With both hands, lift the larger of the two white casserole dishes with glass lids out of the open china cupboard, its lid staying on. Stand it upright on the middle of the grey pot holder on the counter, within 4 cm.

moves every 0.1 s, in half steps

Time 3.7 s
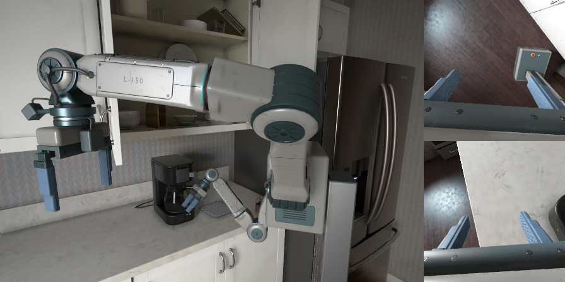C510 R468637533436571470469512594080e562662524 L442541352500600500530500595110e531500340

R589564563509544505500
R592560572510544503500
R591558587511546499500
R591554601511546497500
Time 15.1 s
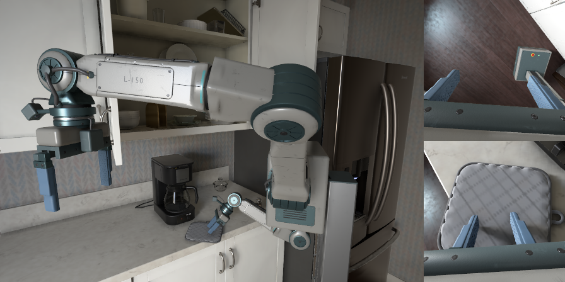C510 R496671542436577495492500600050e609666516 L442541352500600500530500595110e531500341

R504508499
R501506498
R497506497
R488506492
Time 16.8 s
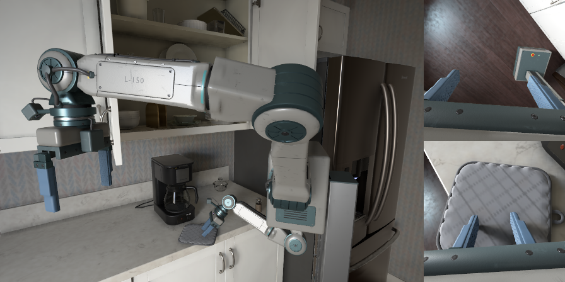C510 R489671536435576495492499600050e600664504 L442541352500600501530499595110e531500340

R504424508488502523500 L554522528525488508500
R499384508484508530460 L568530543532488511500
R486358512477518530460 L574532564538490512500
R473352518472524527460 L567530583537492514500
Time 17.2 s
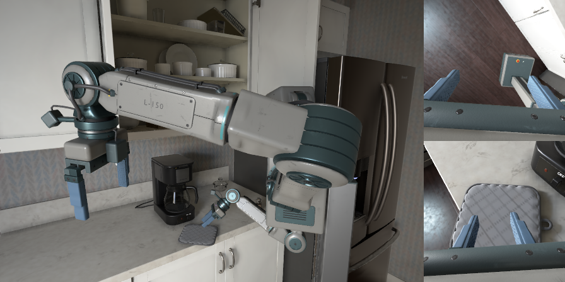C510 R488656538425565492495507600050e601665510 L451546358494598516524486596110e539517326

R460354527470528522500 L557520603537496516500
R453358533468530519471 L545510618534498519500
R451358539467530517500 L528500621533498521500
R456360538467530517500 L509494613533498521500e409668495
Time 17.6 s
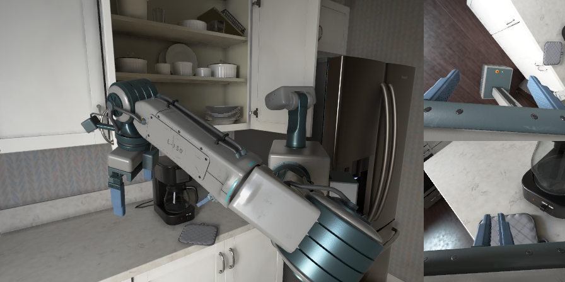C510 R481632542417555495510524596010e584666519 L459549375483592535524469592110e536544317

R464376532472526516500 L495488593530498518500e365676525
R473394525477520513500 L485486577527498515500e361652545
R477410520479518512500 L479484565523498512500e383608548
R477408524479518514500 L475478570523498512500e398576555
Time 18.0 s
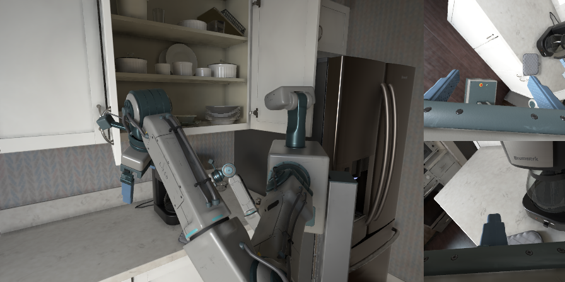C510 R475614547412548498520539590000e567664527 L457548389473583549526457587110e516569322

R475390532475520517500 L473462590527498515500e381572575
R475370538472524520500 L476446612530498516500
R469358543472526522500 L478432625532498517500
R466356546471528524500 L484424627531500514500
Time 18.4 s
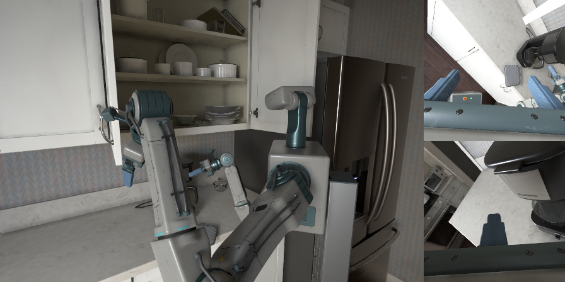C510 R470594552408539504526555580000e550657537 L452540404466572561529446579110e494580336

R467354544470528526500 L492416621531502514500
R471352543470528528500 L497410617532502513500
R476352542472528529500 L502404610533504509500
R477352545472528527500 L497400606532506504500
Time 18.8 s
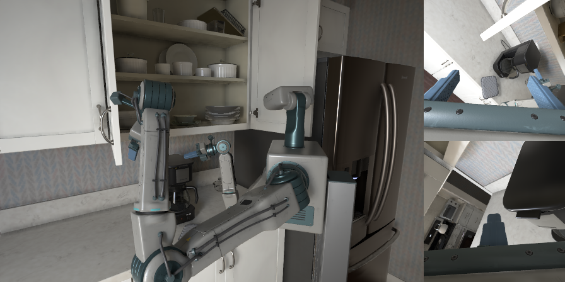C510 R464571559404526513529571564000e532644544 L450527424462557573534435568110e474581359

R476352547474528527500 L485398604532508500500
R474354548474528527500 L474398605531510495500
R472354548477528526500 L469402606530512493500
R472356548477530524500 L475404608526512492500
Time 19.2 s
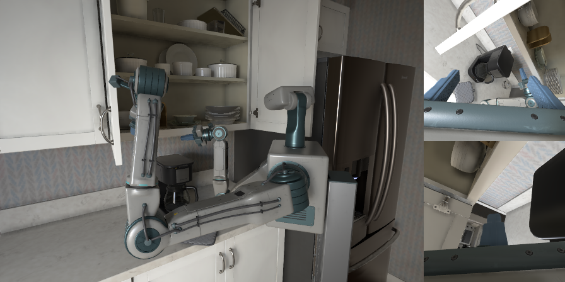C510 R459547567405515526526583548000e516628548 L446510441467544584536424554110e461575384

R474354546480532523500 L483408608524512491500
R477354545482534523500 L493410611520512490500
R479354546484536524500 L501412614518512489500
R479354546484538524500 L506414616516512489500
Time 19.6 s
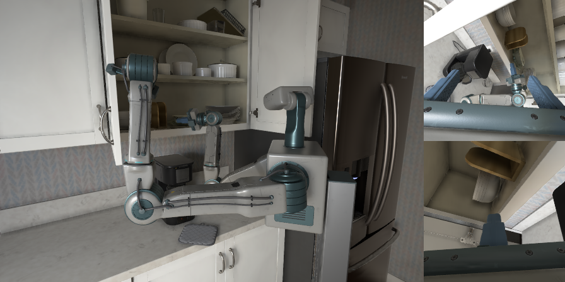C510 R454523574410507542523591534000e504609546 L443496459476535591534416541110e456566407

R478356548484540524500 L506414616516510489500
R476356547486538523500 L501414614520508485500
R476358547484538522500 L493410611522504484500
R478358548485536520500 L488408608525500481500
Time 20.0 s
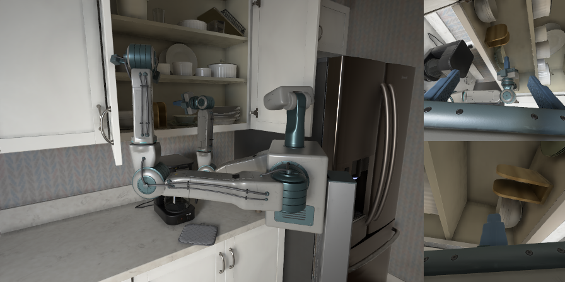C510 R449500582420501561517596521000e496589544 L443482478484527595529409531110e457557426

R480360548483534520500 L486406607527498482500
R483360547484532518500 L486408607528496480500
R482358549486532518500 L487412611526496479500
R484364548486530518500 L490416615523496480500
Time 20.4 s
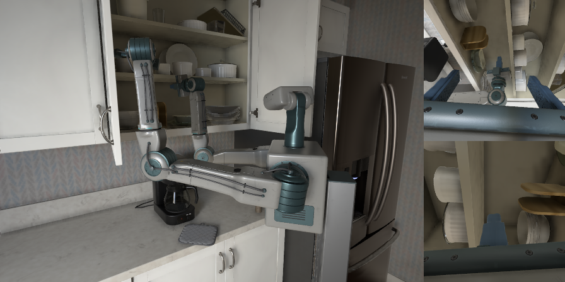C510 R445477590434500575510599508000e494566546 L439467496485515598517403517110e460548440

R486374544487528519500 L493422618523496482500
R488396536489522515500 L497428619521496482500
R492426525492514510500 L502432621518494483500
R497454516496508507500 L507442614516494484500
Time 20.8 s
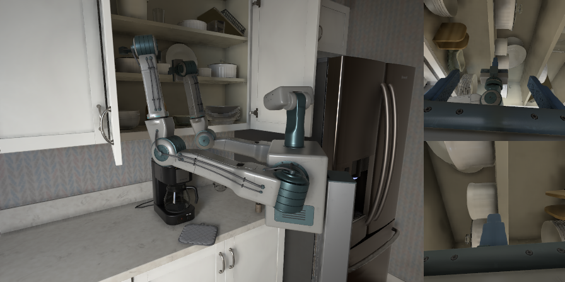C510 R442459596445500583501600501000e496545547 L438455516484505599506400506110e466540452

L511454596513494487500
L509468568509496492500
R503496499500500500500 L507482536506498496500
hold
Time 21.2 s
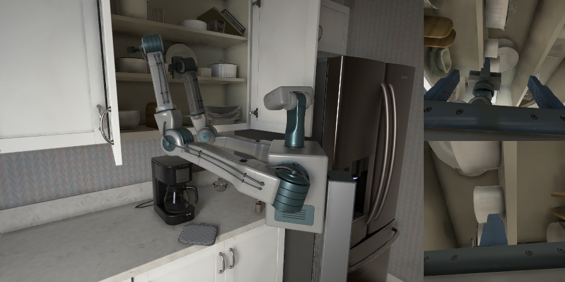C510 R442456598446500584500600500000e496543548 L439449530482501598501400501110e471535460

hold
hold
hold
hold
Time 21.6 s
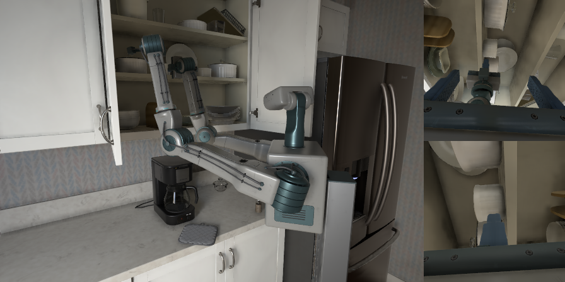C510 R442456597446500584500600500000e496542548 L439449530482500598500400500110e472535460

hold
hold
L507496498
R503496497
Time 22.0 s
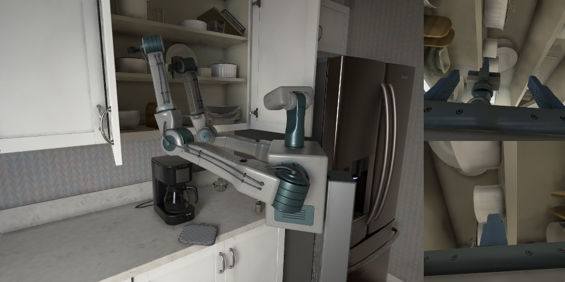C510 R442456598446500584500600500000e496542548 L439449530482500598500400500110e472535460

L506494496
hold
hold
hold
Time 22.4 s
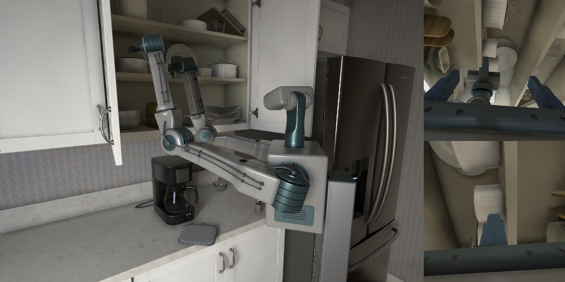C510 R442456598446500584500600500000e496542548 L439449530482500598500400500110e472534460

hold
R501498504
R497498510
R486498523
R478498535
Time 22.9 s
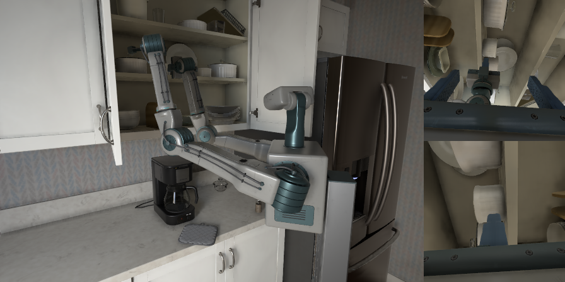C510 R441456599446500584500600500000e497542549 L439449530482500598500400500110e472534460

R476498542
R476498542
R479498537
R482498534
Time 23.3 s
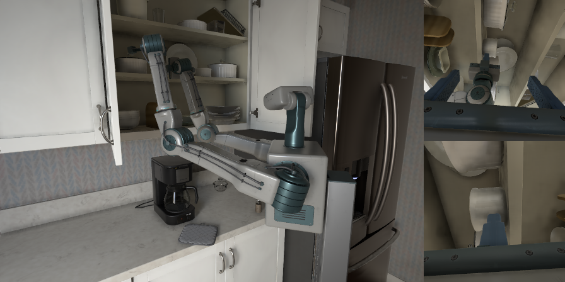C510 R436456606446500584500600500000e498540553 L439449530482500598500400500110e472534460

R484498529
R485496527
R486498525
R486498525
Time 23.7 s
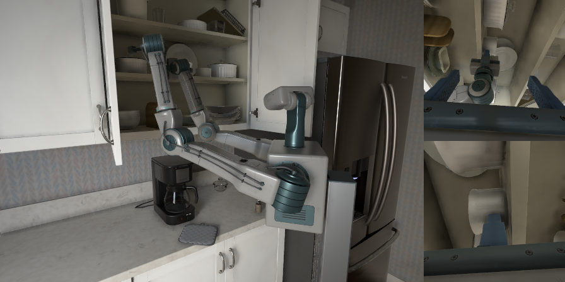C510 R433456611446500584500600500000e499538555 L440448529482500598500400500110e472534460

R490498518
hold
R509498490
R523498470
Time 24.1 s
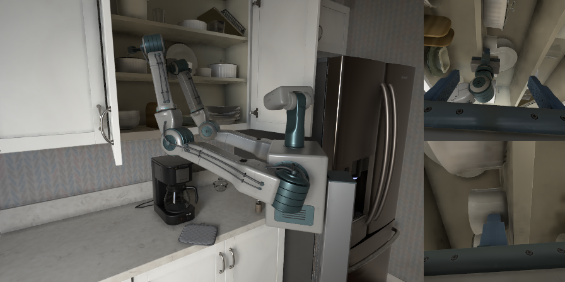C510 R432456613446500584500600500000e500537556 L439449530482500598500400500110e472534460

R543498451
R562496445
R587496465
R606496499
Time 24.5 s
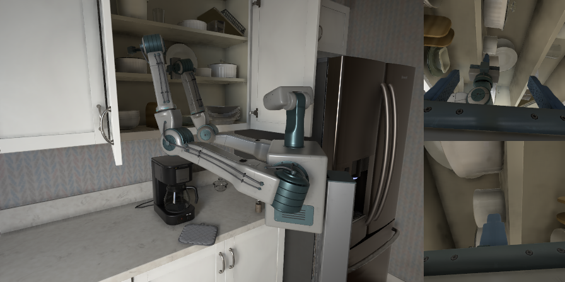C510 R440456606446500584500600500000e498541553 L439449530482500598500400500110e472534460

R617498534
R620498558
R605500572
R583498576
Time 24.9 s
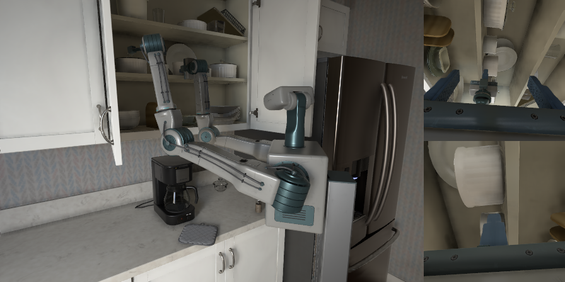C510 R459456613446500584500600500000e500545562 L440449530482500598500400500110e472534460

R553498568
R528496556
R507496542
R493496534 L501498492
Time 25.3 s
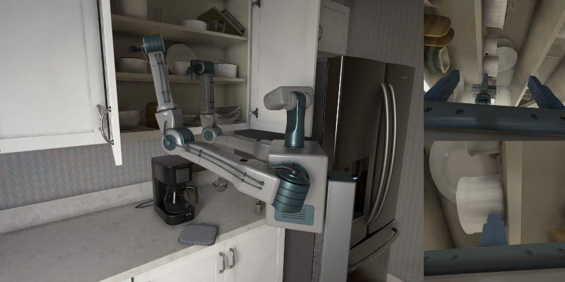C510 R465456624446500584500600500000e503545572 L440449530482500598500400500110e472534460

R487496527
R485496527
R485498527
R484498529
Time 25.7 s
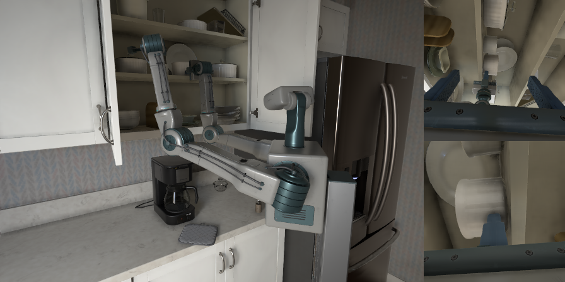C510 R462456629446500584500600500000e505544574 L439449530482500598500400500110e472534460

R486498523
R491498516
R504498495
R519498473
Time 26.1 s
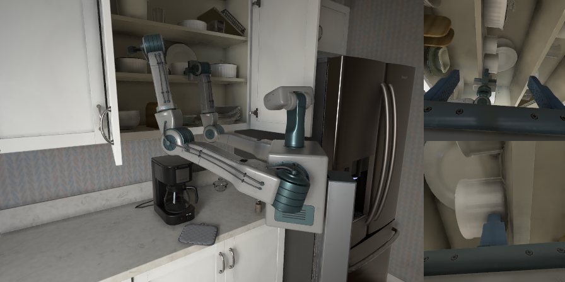C510 R461456633446500584500600500000e506544575 L439449530482500598500400500110e472534460

R542496450
R563494443
R588494464
R607496495
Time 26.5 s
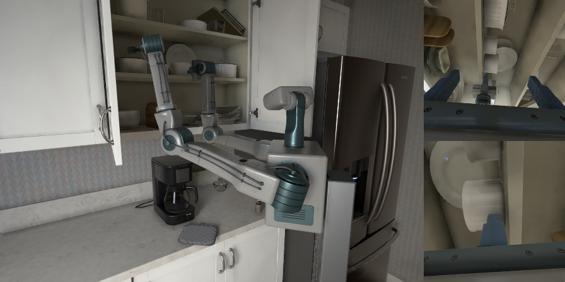C510 R469456625446500584500600500000e505545574 L439449530482500598500400500110e472534460

R621498529
R624498553
R615498567
R596498572
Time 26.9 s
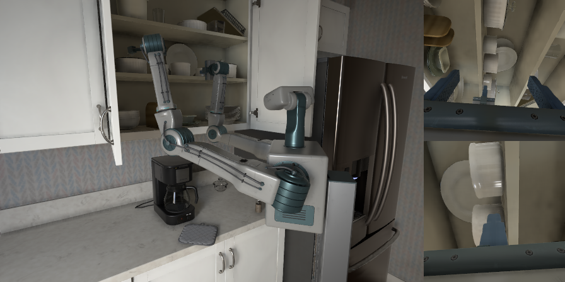C510 R488456632446500584500600500000e511545586 L440449530482500598500400500110e472534460

R568498569
R541496562
R515496549
R498496539
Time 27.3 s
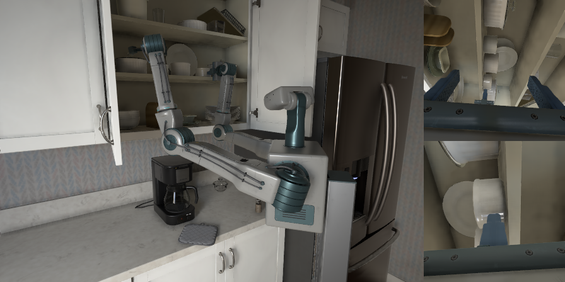C510 R497456644446500584500600500000e519545596 L440449530482500598500400500110e472534460

R487496532
R484498529
R485498527
R485498527
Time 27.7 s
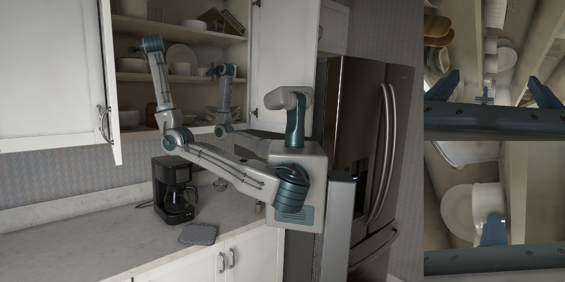C510 R494456649446500584500600500000e521545598 L439449530482500598500400500110e472534460

R487498521
R491498516
R497498501
R507498485
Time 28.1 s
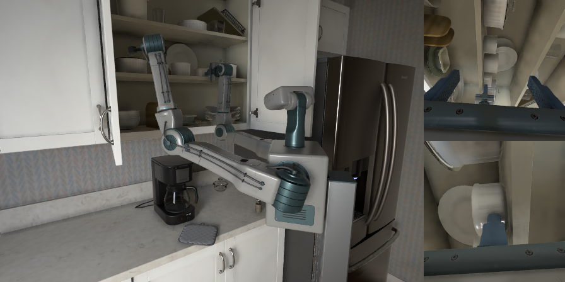C510 R493456653446500584500600500000e522546599 L440449530482500598500400500110e472534460

R522496465
R540492448500502500500
R563486443496504499500
R581478451494506498540
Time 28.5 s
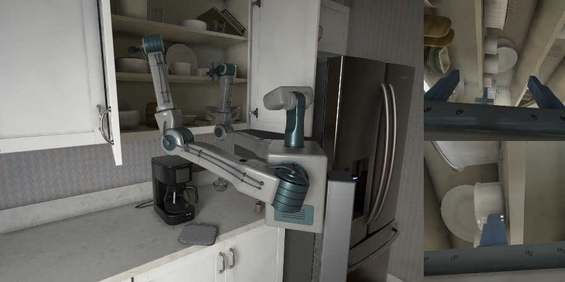C510 R497456647447501585500600499000e521545597 L439449530482500598500400500110e472534460

R600468478491508495540
R609460506487512494540
R615456534484514491540
R612456549482516490540
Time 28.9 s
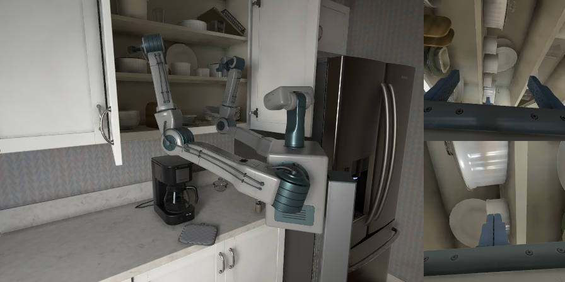C510 R514451646452508587503600493010e525535598 L440449530482500598500400500110e472534460

R602458561484514491540
R592460566484514492530
R575464560487512494500
R561470552489510494500
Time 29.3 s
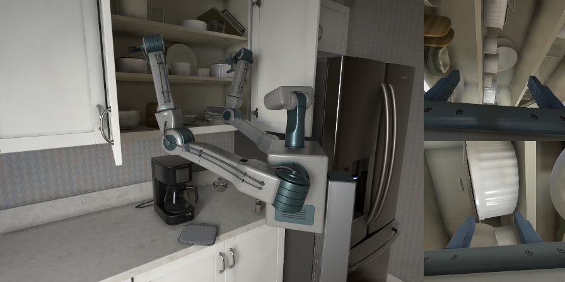C510 R529445657460519590507598483062e534521599 L440449530482500598500400500110e472534460

R541480535493506496500
R525486521494504498500
R514492509
R506494502
